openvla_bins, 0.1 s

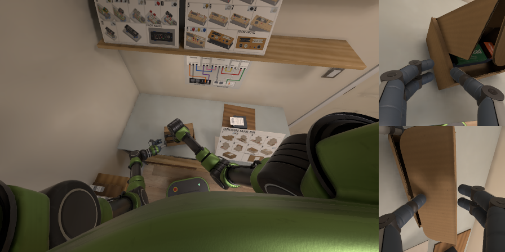R -85 52 935, -8 -10 99, -12 -99 -11, 50, tips 0 -34 146, 12 33 146, -12 32 146. L -213 125 1002, 33 -39 86, 94 5 -34, 25, tips 0 22 145, 12 -20 146, -12 -20 146. Base. Camera 1030, 0 -47 -88

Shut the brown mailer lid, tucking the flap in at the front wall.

128 130 133 132 128 128 102 128 128 128 128 128 128 128 128 128 128 128 128 128 128 128 49 128 128 128 128 128 128 128 128 128 128 128 128
